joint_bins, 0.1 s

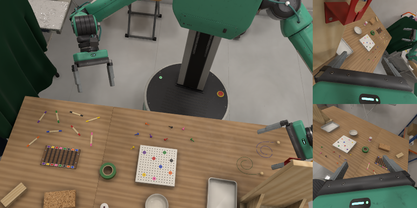R joints 20 48 2 127 -116 79 -18, 566 -318 258, 69 40 -60, 66 -69 30, 110. L joints 46 51 -21 99 -80 80 -5, 629 290 281, 30 -75 -59, -67 -61 43, 110. Torso joints 623. Camera 1080 -5 1156, -49 -9 -87, -28 96 6

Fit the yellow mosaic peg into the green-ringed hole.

128 128 128 128 128 128 128 220 128 128 128 128 128 128 128 255 128
